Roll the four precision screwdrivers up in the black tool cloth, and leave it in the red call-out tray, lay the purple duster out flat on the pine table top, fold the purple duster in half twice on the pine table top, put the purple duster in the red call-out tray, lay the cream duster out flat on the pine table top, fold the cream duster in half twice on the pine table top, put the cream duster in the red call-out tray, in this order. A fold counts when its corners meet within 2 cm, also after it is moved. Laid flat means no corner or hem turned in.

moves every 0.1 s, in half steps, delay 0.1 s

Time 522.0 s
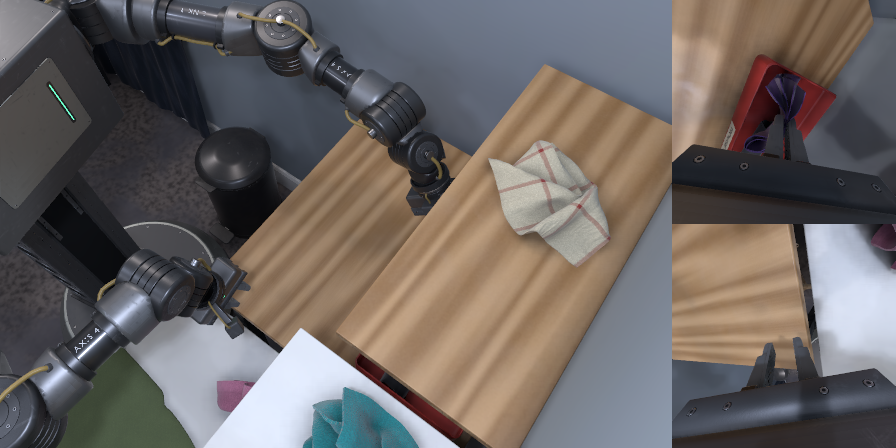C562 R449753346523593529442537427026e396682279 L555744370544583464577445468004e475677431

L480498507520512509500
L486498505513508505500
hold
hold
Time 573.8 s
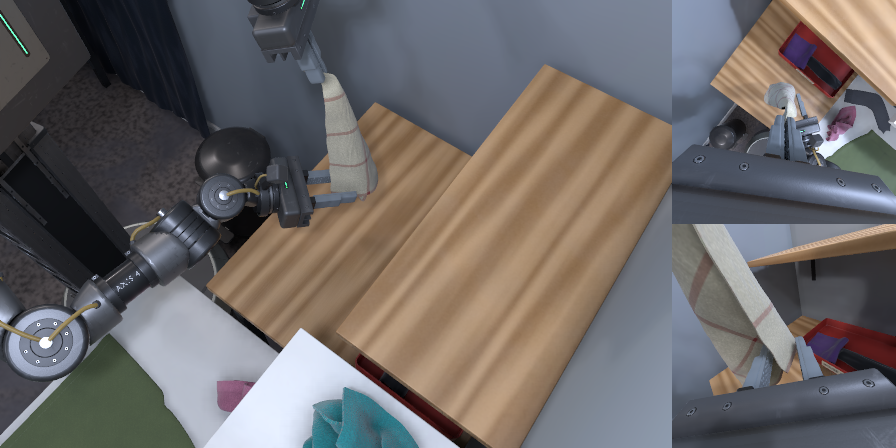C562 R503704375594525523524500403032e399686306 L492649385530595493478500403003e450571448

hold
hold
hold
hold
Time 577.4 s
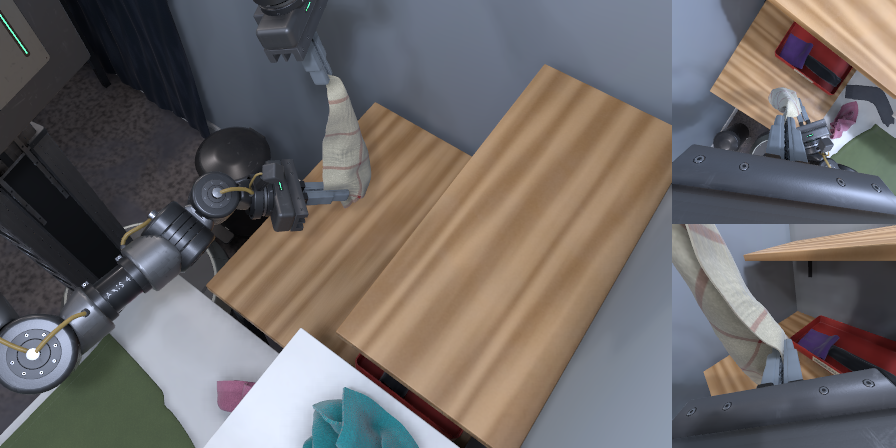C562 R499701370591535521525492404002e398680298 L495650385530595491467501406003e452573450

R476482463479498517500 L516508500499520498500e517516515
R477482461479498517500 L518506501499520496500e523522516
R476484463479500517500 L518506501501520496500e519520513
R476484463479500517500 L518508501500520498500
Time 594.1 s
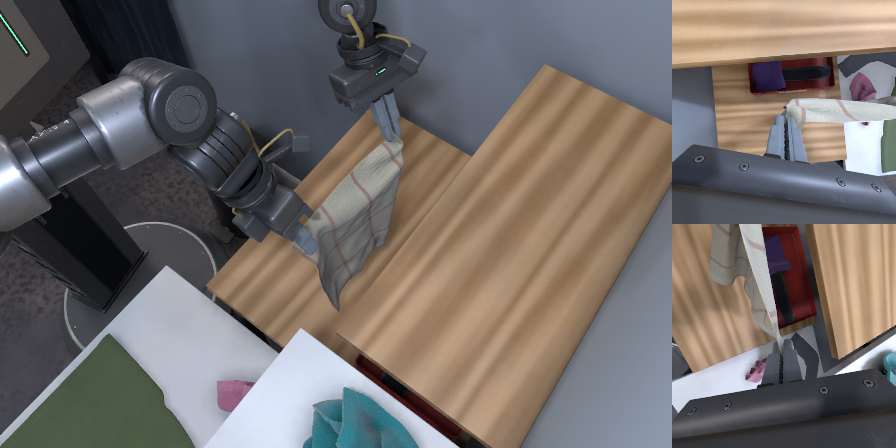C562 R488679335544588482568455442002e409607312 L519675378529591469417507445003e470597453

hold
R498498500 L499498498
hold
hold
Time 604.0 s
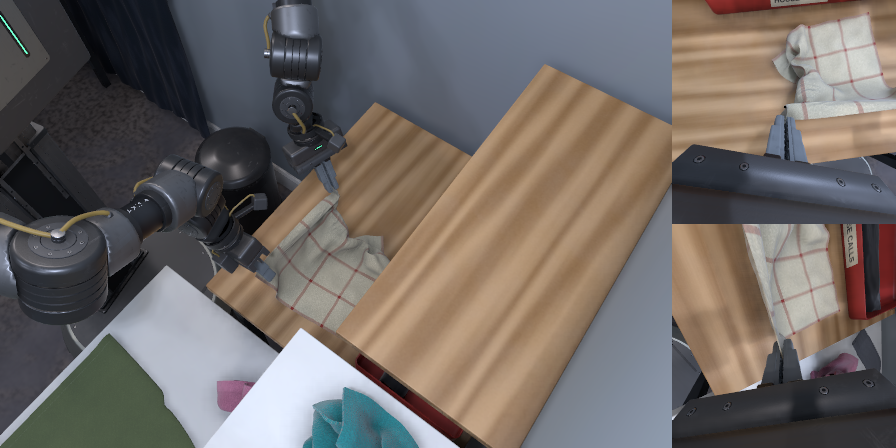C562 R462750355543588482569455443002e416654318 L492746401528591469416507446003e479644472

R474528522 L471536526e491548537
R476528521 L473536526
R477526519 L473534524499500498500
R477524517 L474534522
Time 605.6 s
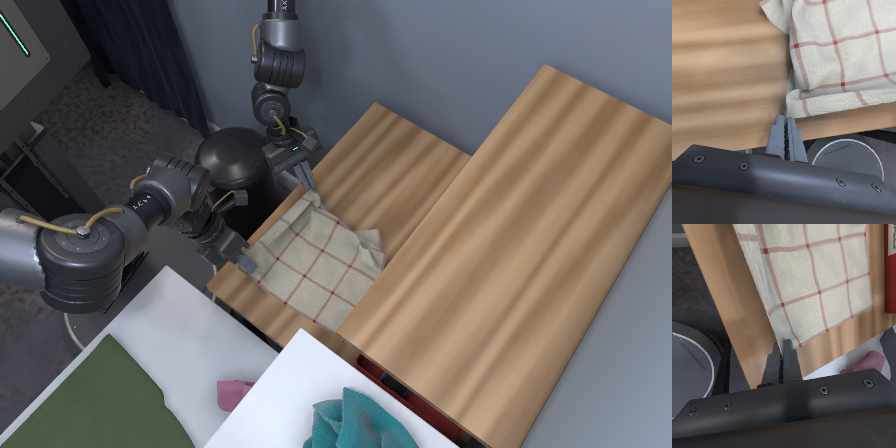C562 R452761363543588481568455443002e415665325 L481761411528591468414509450003e475658482

R498508500 L502508500511528499500
R498508501 L501510502509528496500
R498508500 L502508500509526496500
L500506500507516498500
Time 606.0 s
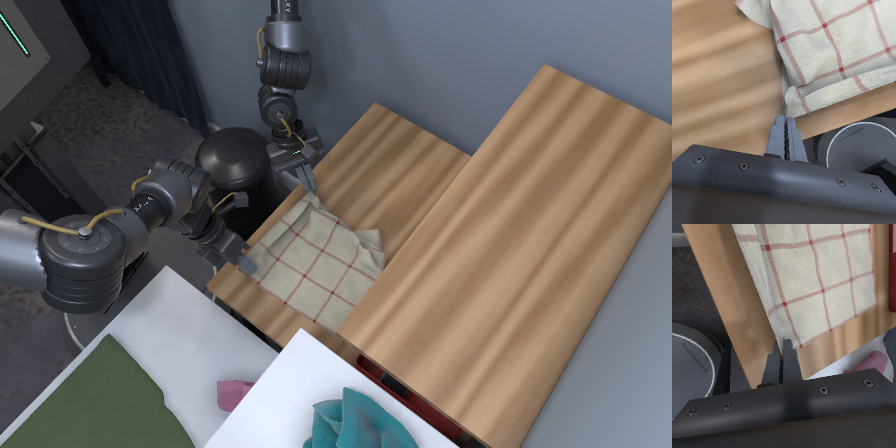C562 R452764363543588481568455442002e415667325 L481763411523593470405514471003e475659481

hold
hold
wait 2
R498498500500500500510 L500500502500500500510
R498496501500500500516 L500498502500500500517
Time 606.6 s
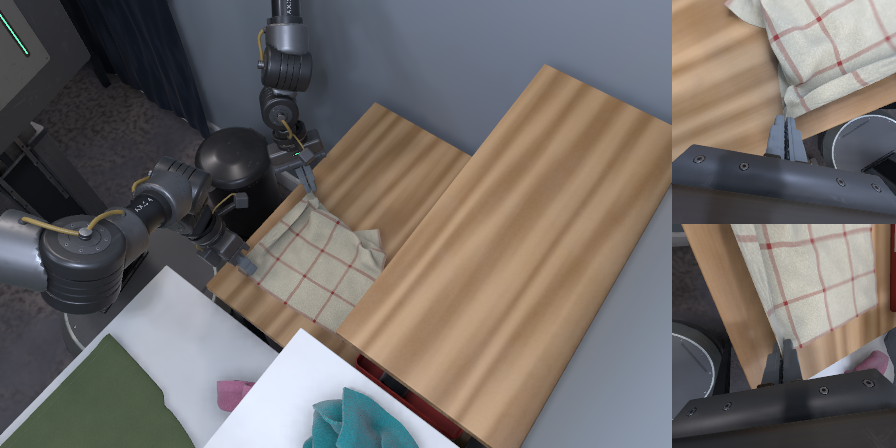C562 R452764363543588481568455443002e415667325 L482764411523593470405515473003e475659480

R495496503
R492496506 L500496502500500500506
R487496509 L501496504
R480496514 L501494504500500500503
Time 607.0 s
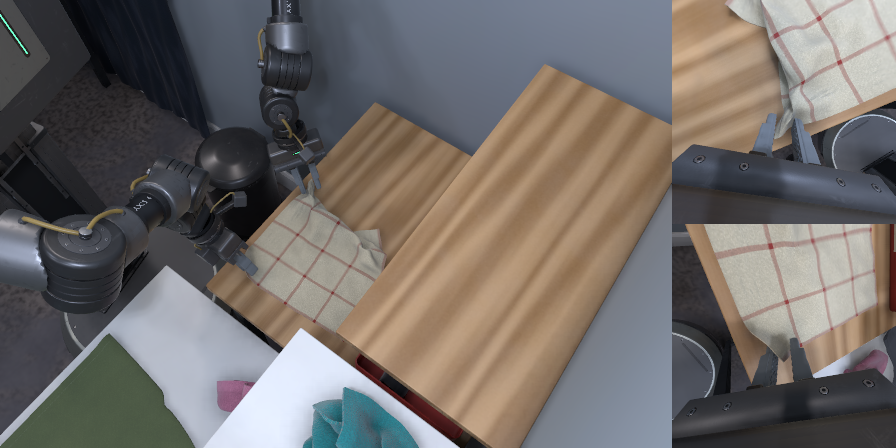C562 R451763364543588481568455443018e415667325 L481763411522593470405515473023e475659480

R475494516 L501492504
R473492518 L503486503498500500497
R474484514 L508472500
R475474510 L511460497500500500494
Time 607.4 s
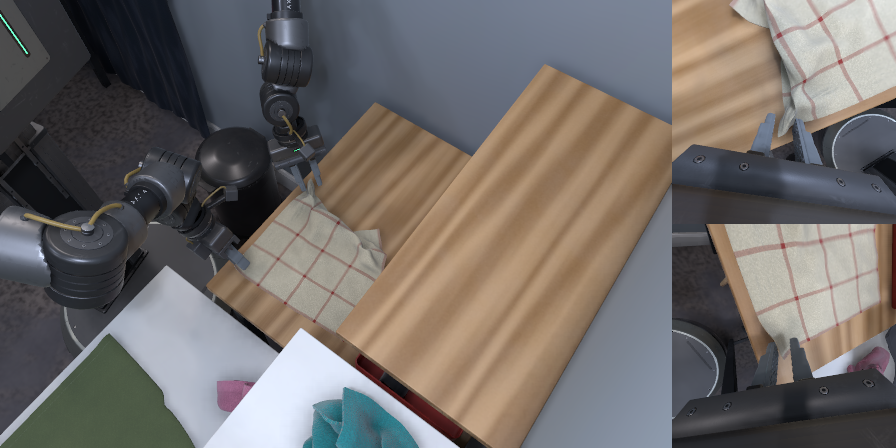C562 R445762367543588482568455443018e415667328 L482761412523593470405514473023e475656483

R480468507 L516456494
R480466505500500500496e511468513 L521456491500498500497
R483466504e514456518 L524462487496486501500
R485468502500500502494e514452520 L525470484492472500496
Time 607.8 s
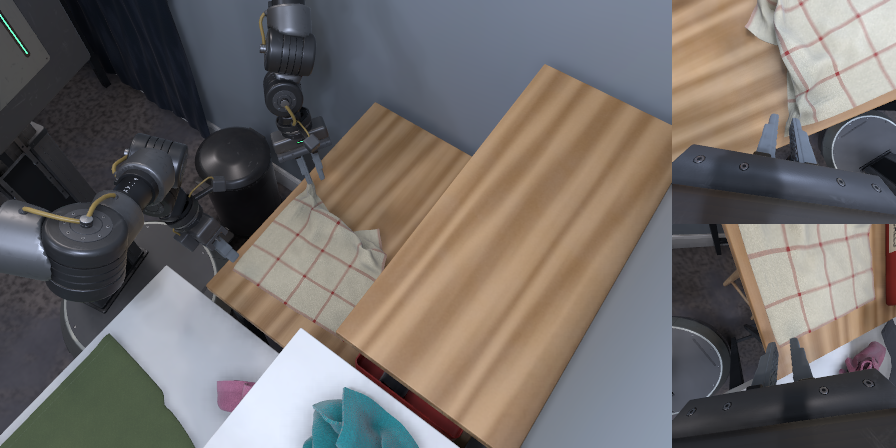C562 R441755369543588482568455443014e417661330 L486752411523593470405514472017e476651483

R485470502500500502496e511458513 L526480480490464499500
R485470502500500500497e510458517 L527482476489464501497
R485470500500500500497e508460517 L529484476489464501500
R485468500500500500497e509456515 L530484479490462499500
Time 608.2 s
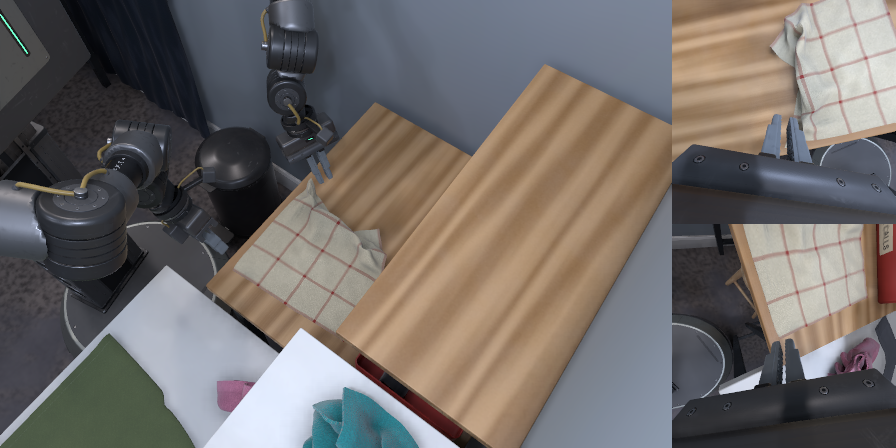C562 R438749369543588482568455443004e419653333 L491748407529591470415511449010e477650480

R485468502e504464516 L529482476490462499500
R487472503e506460516 L528482478490462499497
R492482500 L529482476490462499500
L529484476489462501497
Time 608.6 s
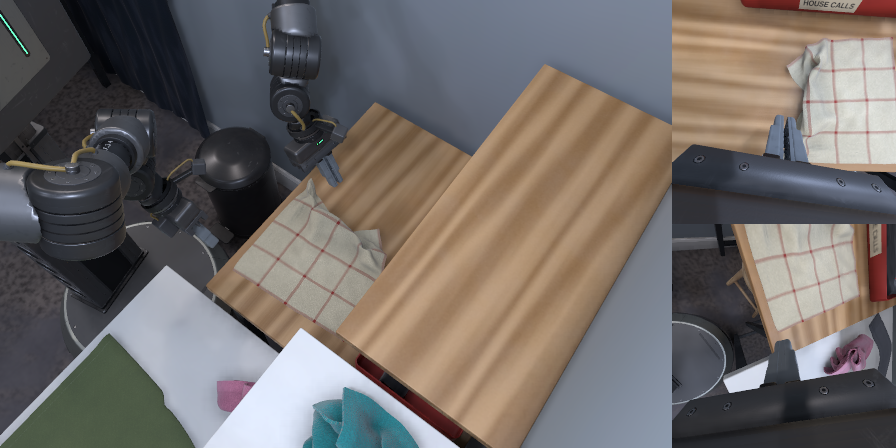C562 R435743370543588482568455443000e420645336 L497745402538588472432506427003e478650475

L529484476489464501500
L526486478490466499500
L516490485494478499500
L505496495
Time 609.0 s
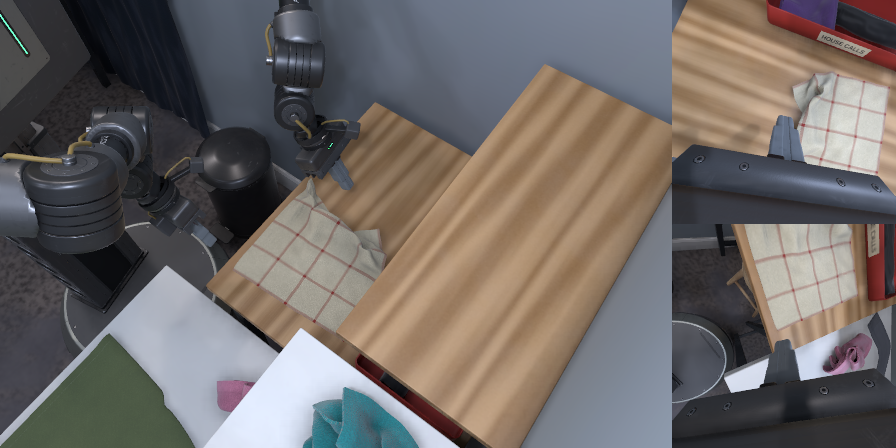C562 R435742369543588482568455443000e420645336 L502742398543587475450500414000e478651470

L500498500500498500500
L500500502
hold
R510504511506500500500 L503504497
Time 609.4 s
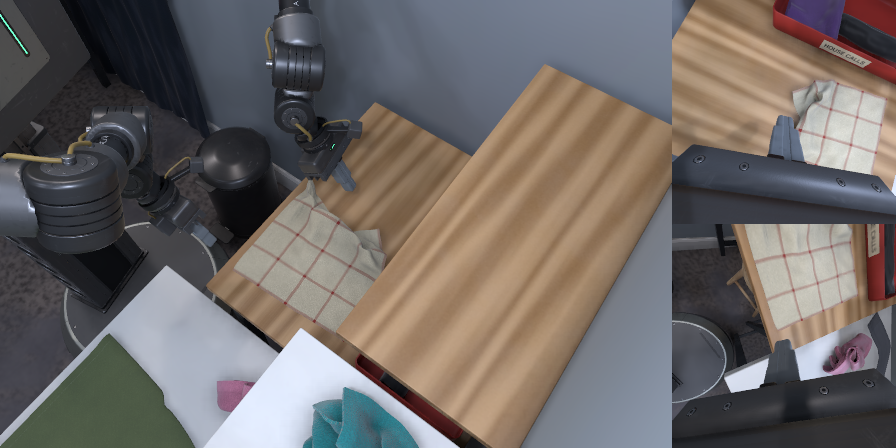C562 R435742369543588482568455443000e420645336 L503741398544587476453500412000e479651469

R528510530517500498500 L507512489500498500500e501502482
R545514544524498496500 L512518485500496500500
R550516548529498493500e488542451 L513518481500496500500
R551516550529498493500e485556447 L513518483500494500500
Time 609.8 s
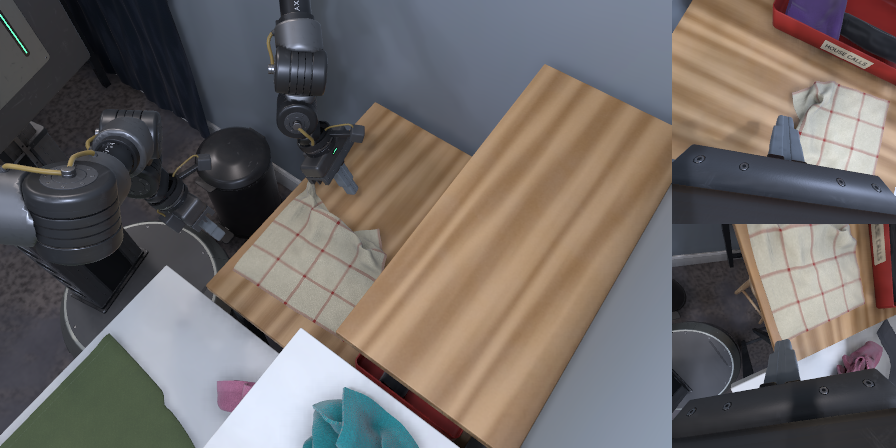C562 R441745376545589492568461438000e419650330 L505744395544587477455500411000e479652465

R549516550531500493500e483552454 L513518483
R551514550531498493500 L513518483500496500500
R549516550531498493500 L513518483500496500500
R551516550529498493500 L513518481500494500500
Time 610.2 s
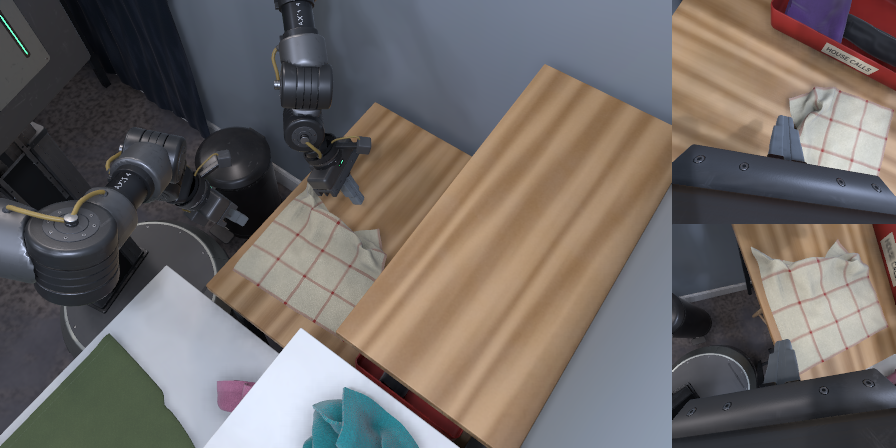C562 R452748386548587511567471432000e416659322 L508748392545587479458500409000e478655460

R551514550529498493500 L513518483500494498500
R551514550531498493500 L513518483500496498500
R549514550531498493500 L513518483500496500500
R549514550531498493500 L513518483500496500500
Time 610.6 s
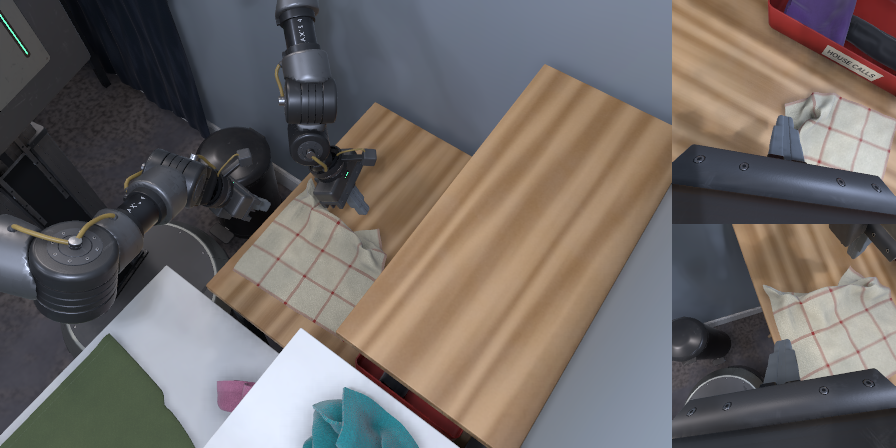C562 R462751396551581528567483427000e414666321 L510752388546587480461500408000e478658455

R549516550531498493500 L513518483500494500500
R551516552531500493500 L513518483500494500500
R551516552529500493500 L515518483500494500500
R539510541522498493500 L509514488
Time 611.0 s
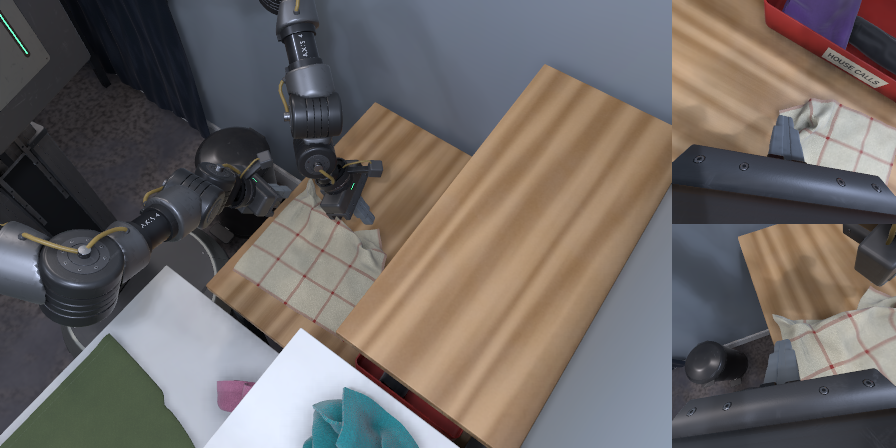C562 R472755406554572544566495425000e412676325 L513755384547587482465500406000e476661449

R519504521513498497500 L503508495
hold
hold
hold
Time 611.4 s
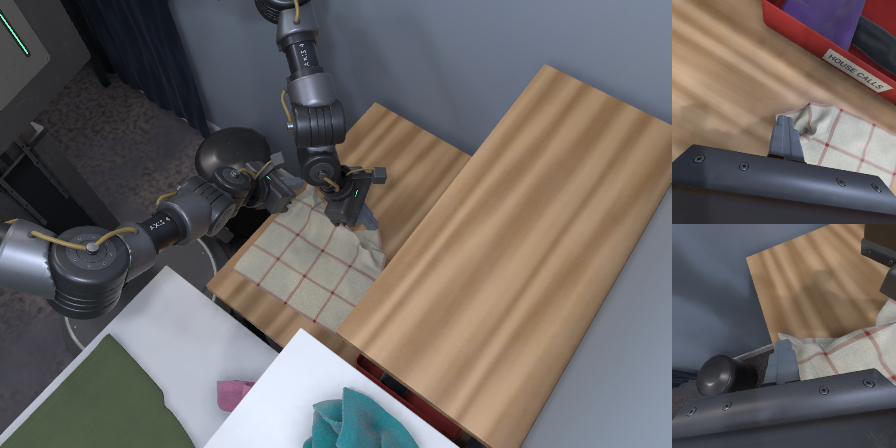C562 R476756410555567550567500426000e411678327 L514757383547587483466500406000e476662448

hold
hold
R500502500
R500502502
hold
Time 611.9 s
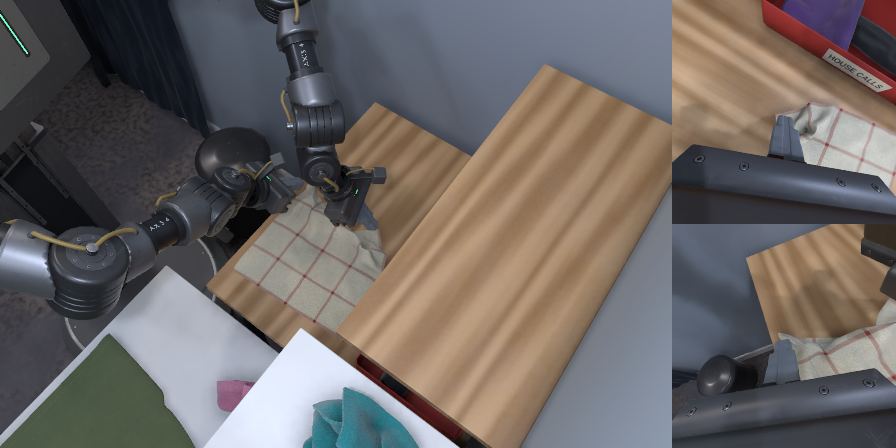C562 R476756410555567550567500426000e411678327 L514757383547587483465500406000e476662448

hold
hold
R510510509 L507512496
R522522520 L514524493
R528528528 L516532494
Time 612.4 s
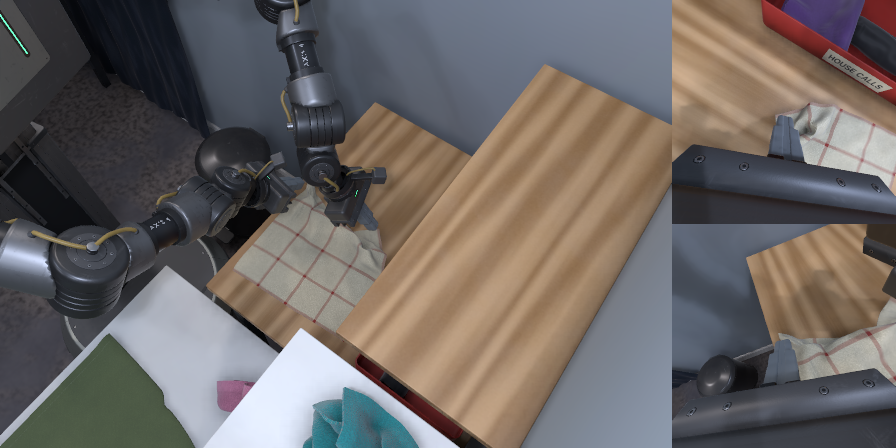C562 R477757411555567550567500426000e411679328 L515758383547587483466500406000e476663447

R527526525 L516530496
R516522517 L509522496
R507516506 L503512497
R500512500 L500508500
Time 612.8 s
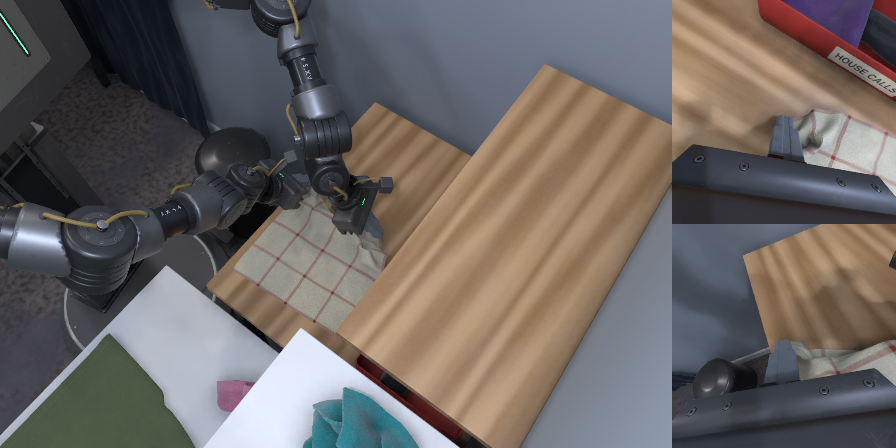C562 R482763416555567550567500426000e410683339 L518764382547587483465500406000e474667444

R500512500 L498508500
hold
R500504500 L500502500
L510504502500506500500
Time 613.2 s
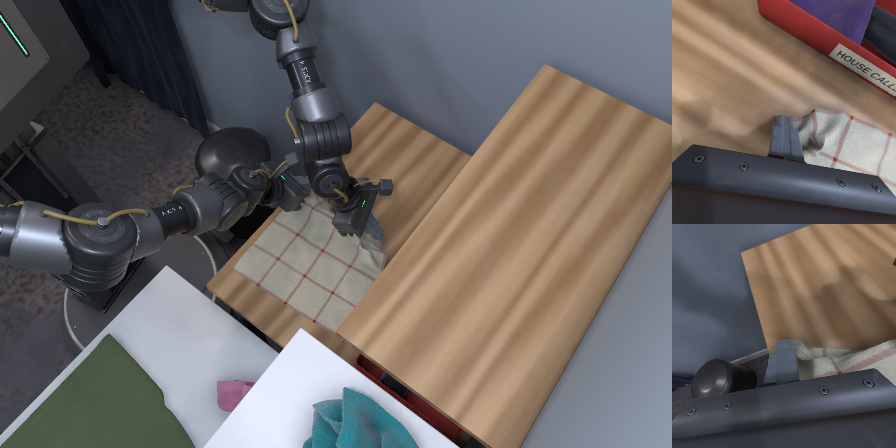C562 R482764416555567550567500426000e409684340 L518765382547587483465500406000e474668444

L518502502500514500500
L523502506500520500500
L525502506500520500500
L525502506500520500500
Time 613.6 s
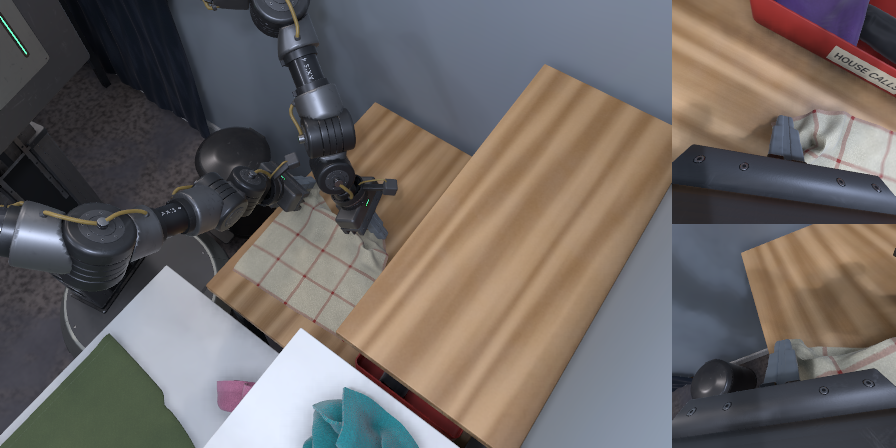C562 R482764416555567550567500426000e409684340 L521765382545587478456500410000e475667446

L524502504500520500500
L522502502500522500500
L521502499500522500500
L521502499499522498500
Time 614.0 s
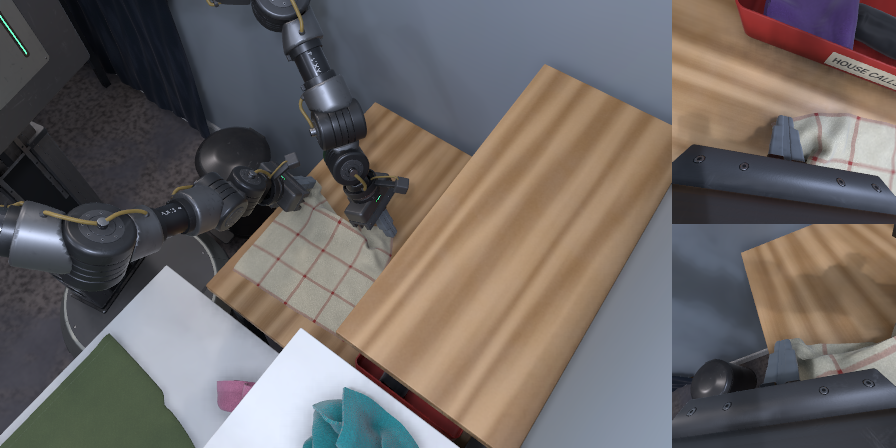C562 R482764416555567550567500426000e409684340 L525765383541587472444500417000e475666447

L521502497499520498500
L521502497498520500500
L519502497498520500500
L517502496500520498500
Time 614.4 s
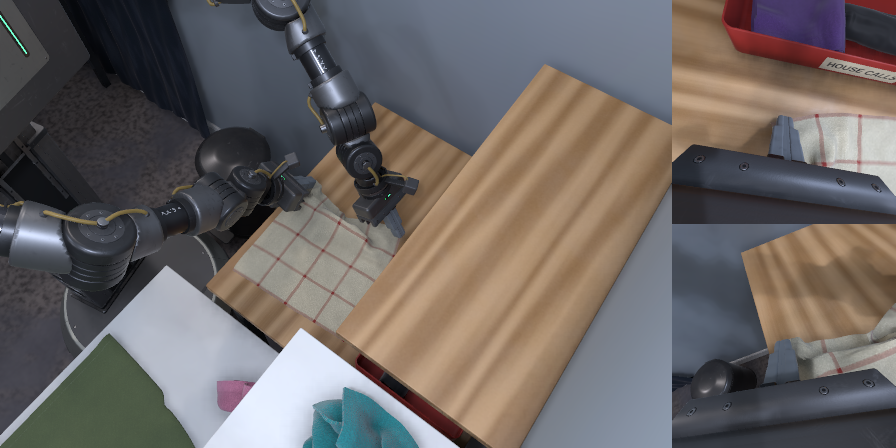C562 R482764416555567550567500426000e409684340 L529765382538586465432500427000e475667447

L516502494500518498500
L515502491498516500500
L515502491498516500500
L514502493498516500500
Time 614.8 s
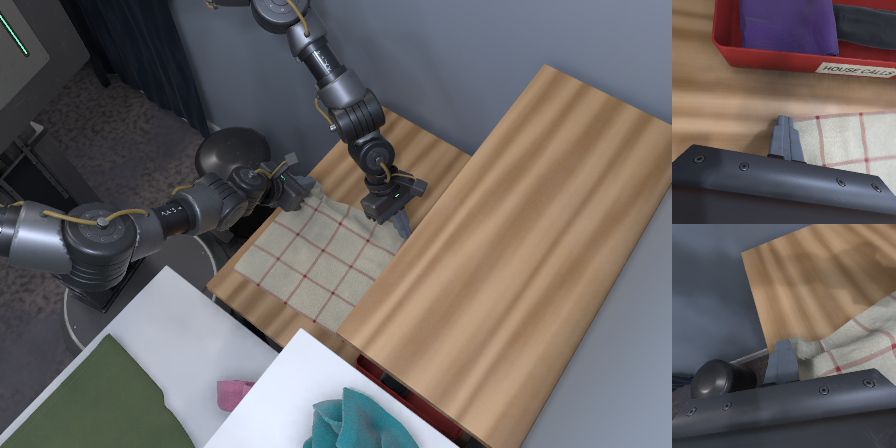C562 R482764416555567550567500426000e409684340 L532765381534585461424500434000e474667445

L514502493498516500500
hold
hold
hold
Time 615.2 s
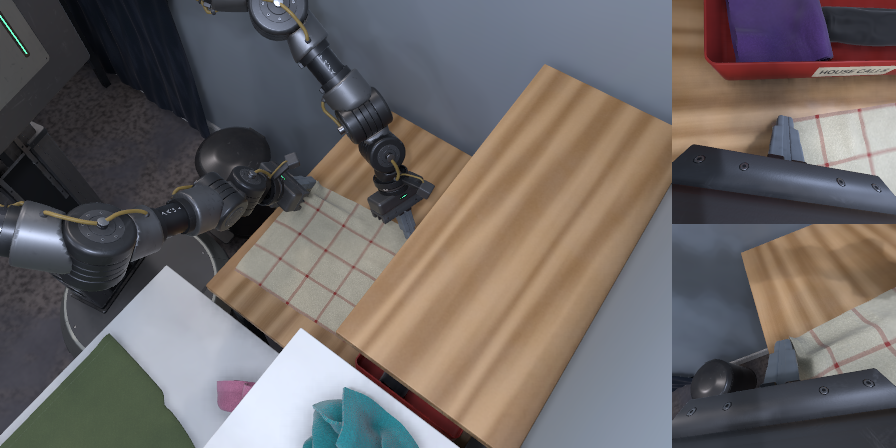C562 R482764416555567550567500426000e409684340 L534765380530585457418500443000e473669443

R498498500
R496490501500502500500
R496484501
R494480499
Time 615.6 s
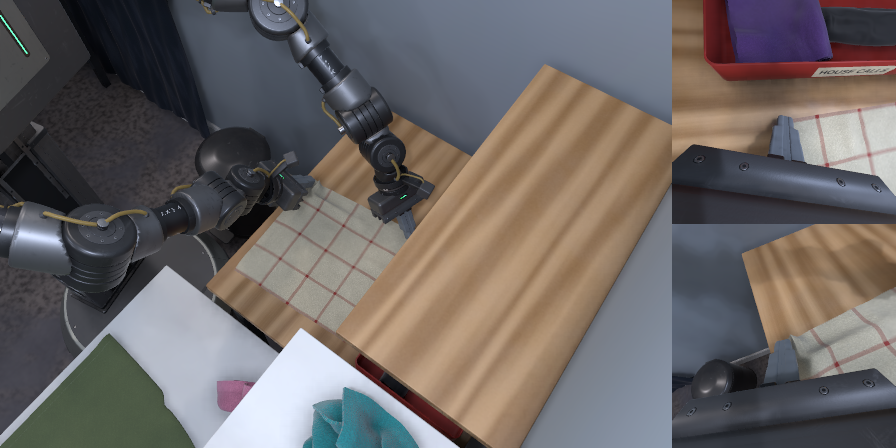C562 R481762416556567549566500425000e410683338 L534765380530585456418500442000e473669443

R491478496
R484476496
R483474494
R483474494
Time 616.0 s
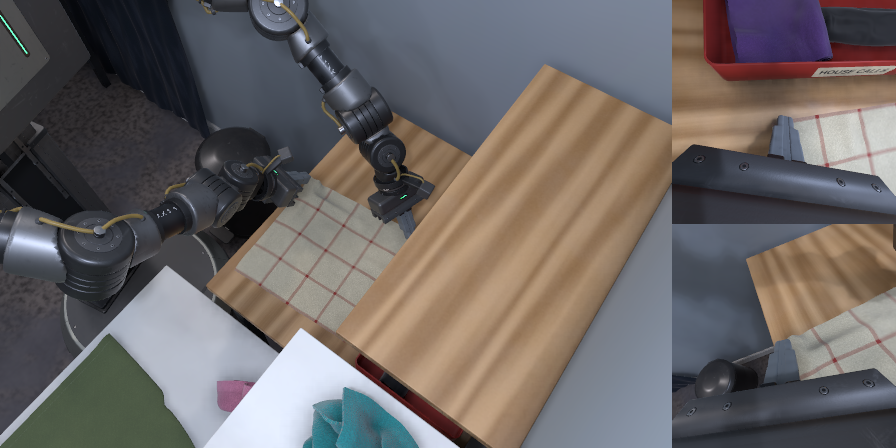C562 R478758415556567549566500425000e411680333 L534765380530585456418500442000e473669443

R489484495
hold
hold
hold
R490496483489500501500 L500492500501492502500
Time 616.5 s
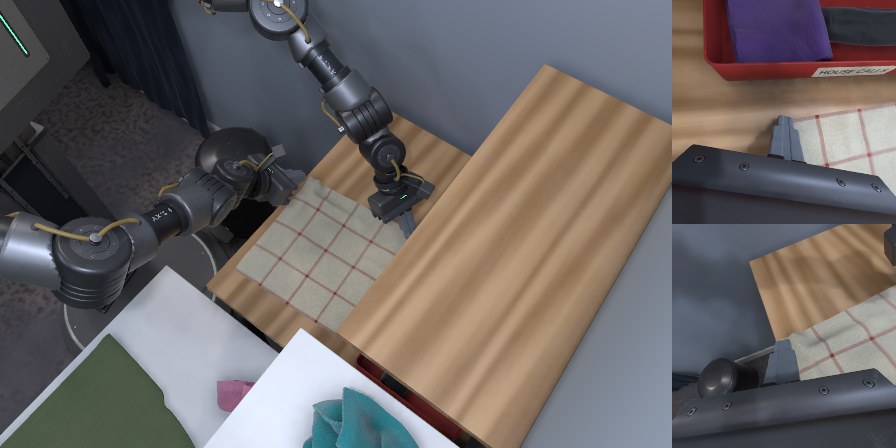C562 R477755414556567549566500425000e411679331 L534765380530585456418500442000e473669443

R480490464479500503500 L498482501501484504500
R477486453474502504500 L498474501500480506500
R475486452474502506500 L493474504500478506500
R474486454472502505500 L487480509498472510500
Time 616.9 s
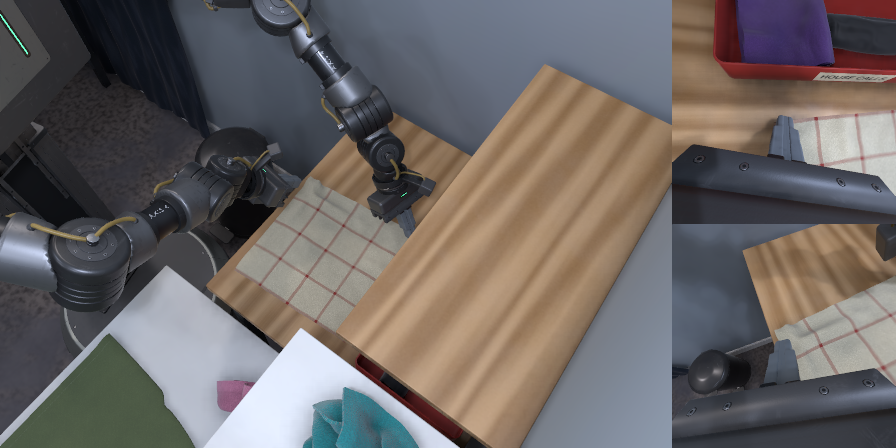C562 R473754408555574539566491425000e413672327 L534761380532586460425497434000e475665445

R476486455472502503500 L478492515495468511500
R476488455474502504500 L473500518493464513500e505492530
R477488453474502506500 L472500520490464514500
R476488455472502505500 L473498518490464514500
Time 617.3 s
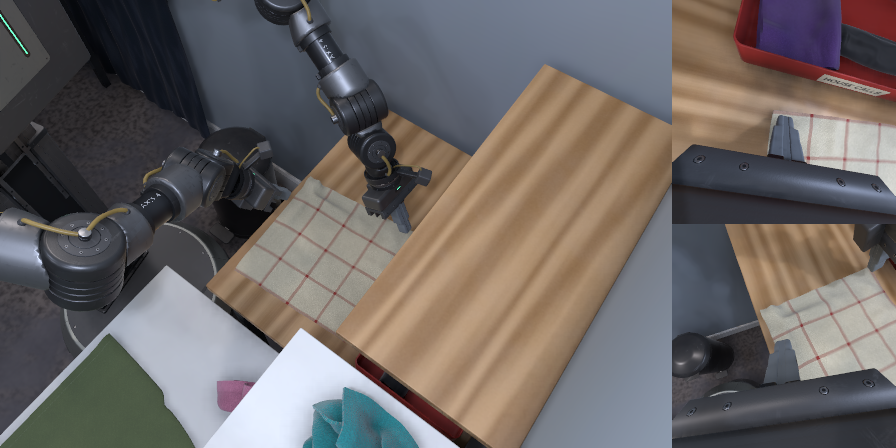C562 R468751398553581524565479427000e415665326 L530760383534587464443489419000e476663451

R476488455472502503500 L472498520493464513500
R478494455476502506500 L470500519493464513500
R480500456481502512500 L472500520490462514500
R482504456482500514500 L473500518490462514500
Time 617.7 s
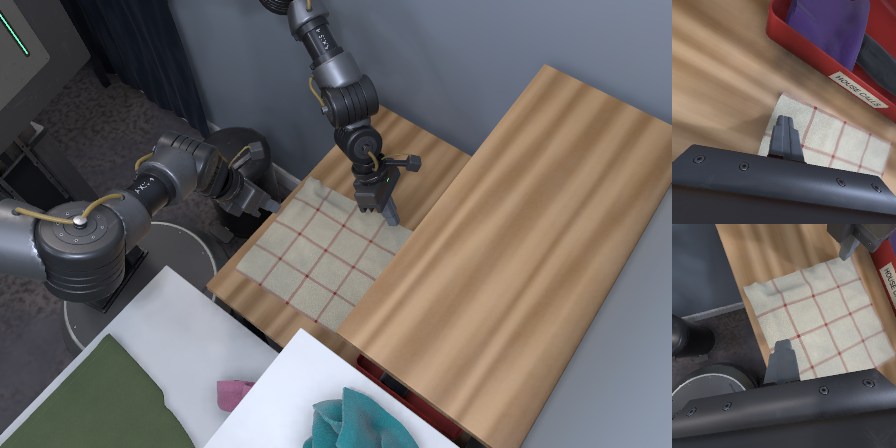C562 R464749390551585510565469431000e417661327 L525759387534588467463481409000e477663456

R482504456482500514500 L473500518493464513500
R482504458482500514500 L471500517493466513500
R482504458484500515500 L471500517493464513500
R480504458484500513500 L473498518490464514500
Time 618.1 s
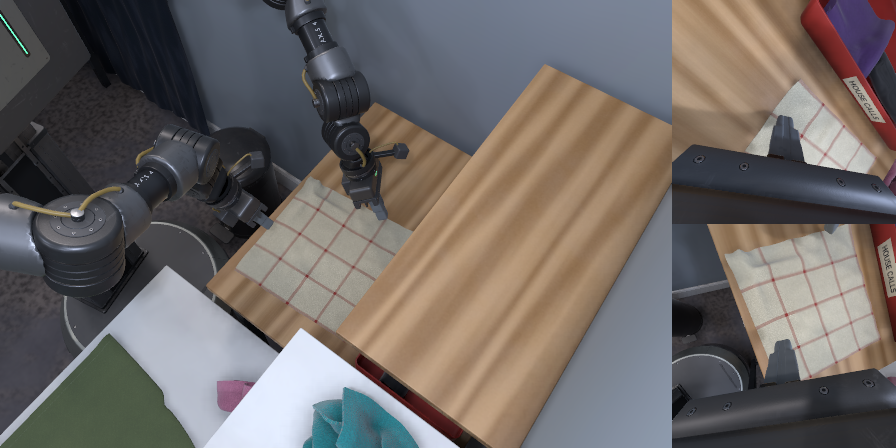C562 R460750380542591498569467435000e418658328 L518759391534589471493472404000e476665462

R482504456483500512500 L473498518490464514500
R482504456482500514500 L473500518492464515500
R482504458482500514500 L473500518493464513500e498502516
R482504458483500512500 L473498518491464512500
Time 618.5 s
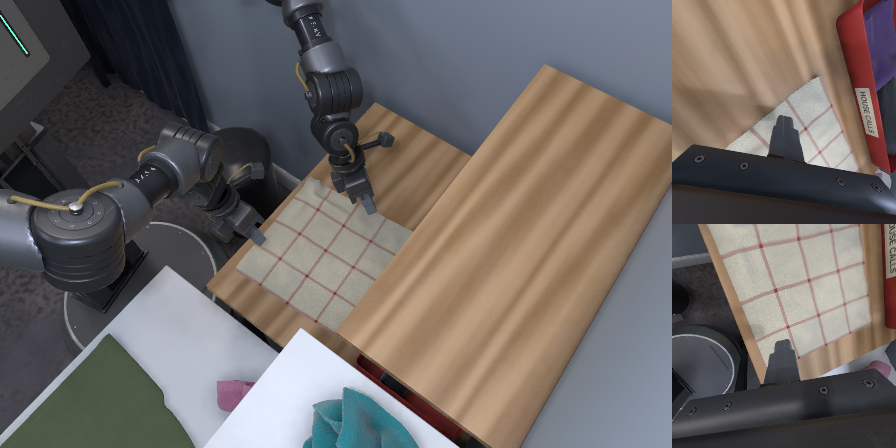C562 R457750372534593489572466439000e418656329 L513759394533591474518467407000e475667466

R481504460484500513500 L471500517491464512500
R488502474490500508500 L472500520493462513500
L472500520492464515500
L473498518490464514500
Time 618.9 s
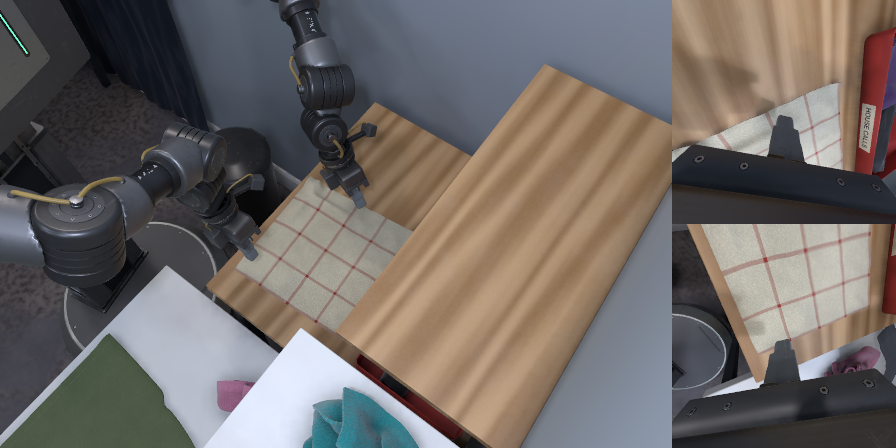C562 R454751365527594479574466442000e418656330 L508759398532592477544464418000e475668470

R500500500 L473500518490464514500
L472500520493464513500
L473500516493466513500
L481508512496478507500
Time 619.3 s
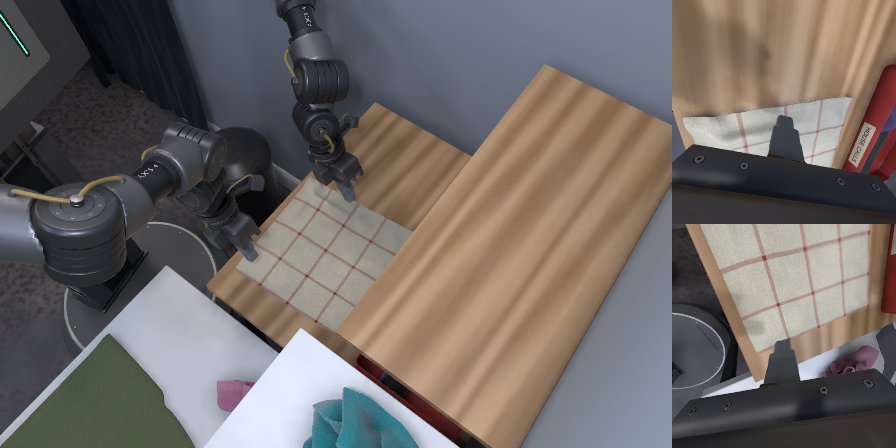C562 R454751365527594479574466442000e418656330 L502759402528594479569465436000e473670475

L490518506
L497522503
L498524501500500500500
L495524503
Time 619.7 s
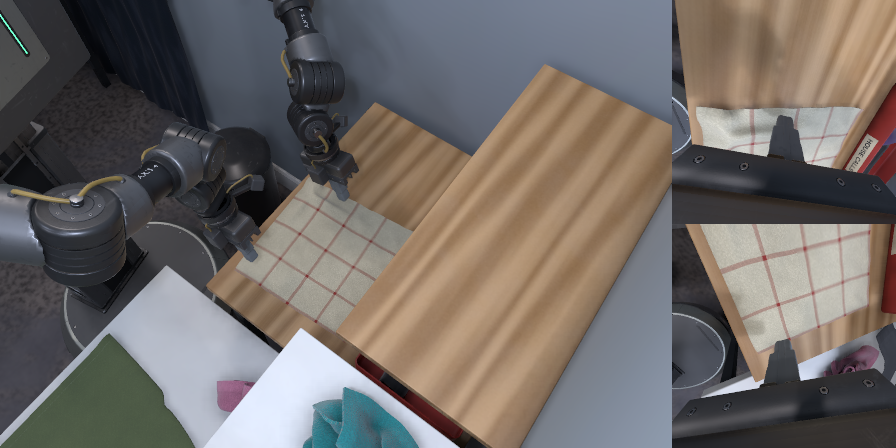C562 R454751365527594479574466442000e418656330 L500762404528594479574466442000e472672475

L497522503
L500512506
L504506509
R500500500 L507506512
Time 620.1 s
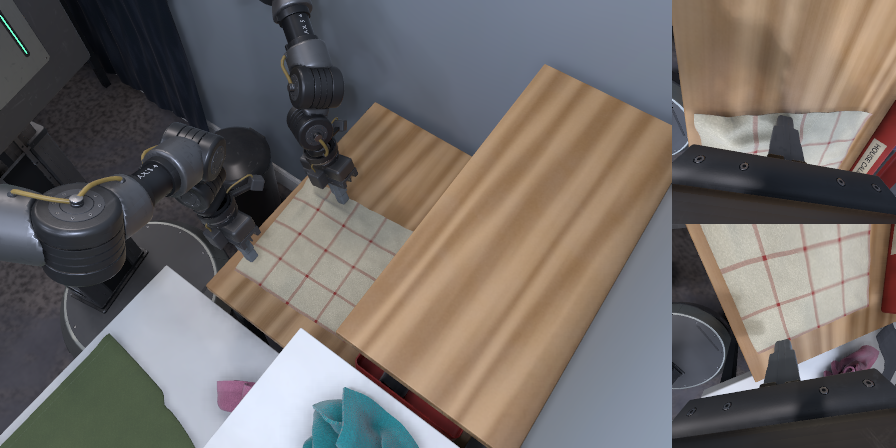C562 R454751365527594479574466442000e418656330 L499765404528594479574465442000e472674475

L509504515
L503492513e504486509
L497478512
L485468509
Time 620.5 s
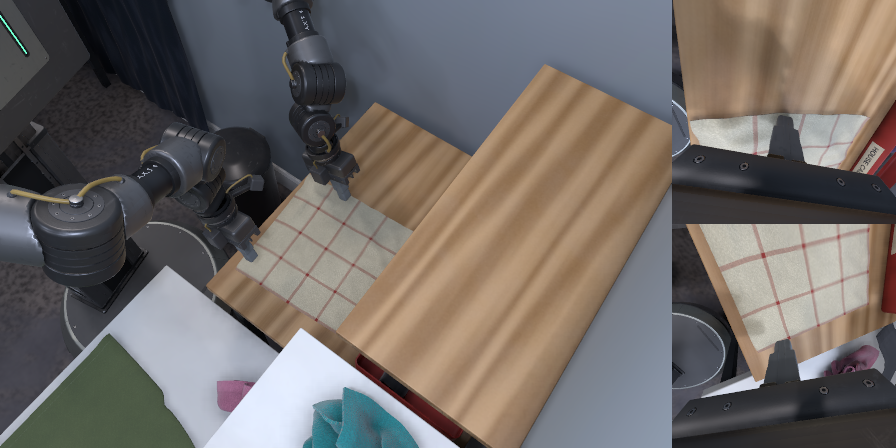C562 R454751365527594479574466442000e418656330 L500764407527594479574466442000e472672478

L475466508
L471468509
L471468509
L473470510
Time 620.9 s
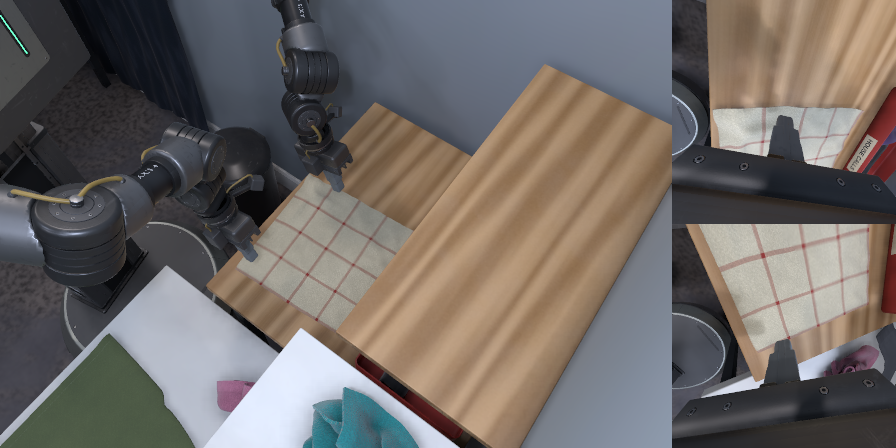C562 R454751365527594479574466442000e418655330 L495758409528594479574465442000e472669481

L473472508
L480482505
hold
hold
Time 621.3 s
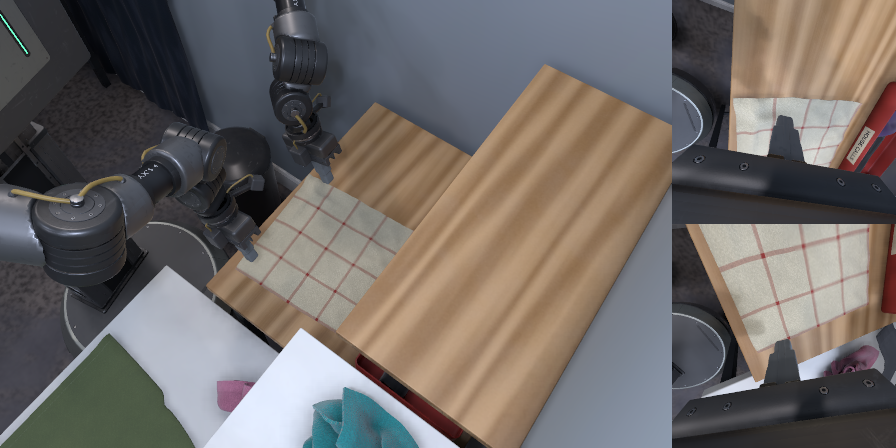C562 R454751365527594479574466442000e418655330 L491753410528594479574465442000e472667483

hold
hold
hold
hold
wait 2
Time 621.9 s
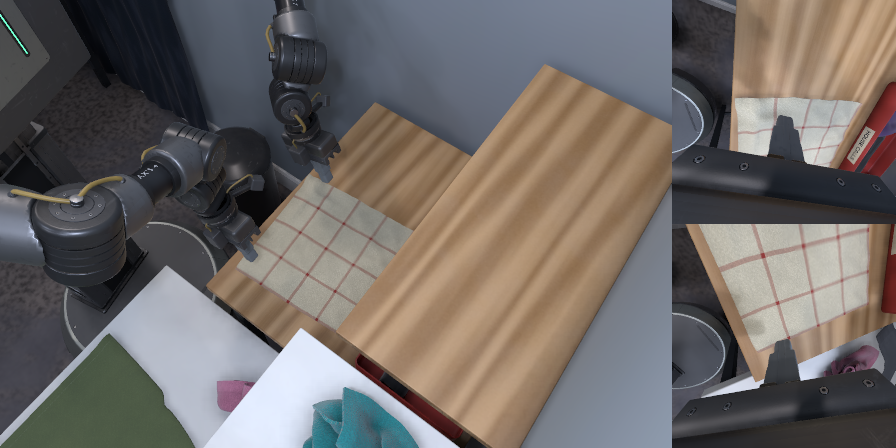C562 R454751365527594479574466442000e418655330 L491753410527594479574466442000e472667483

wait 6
R500522498 L490518499
R499542498 L479536501500500502500
R498556500 L470546503
R500552500500500500500 L475542502
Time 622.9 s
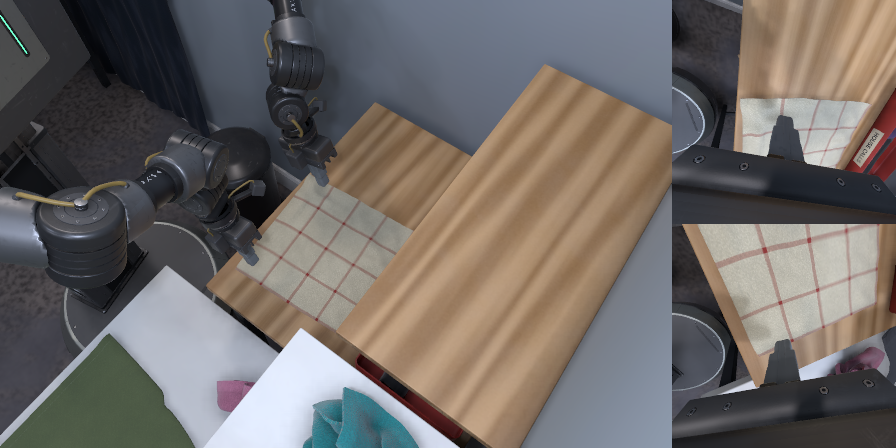C562 R454757364527594479574466442000e418658331 L488758410527594479574466442000e472670483

R498538500 L483534502
R498522500 L492522500
R498514500 L496514499
R498514501 L498514501
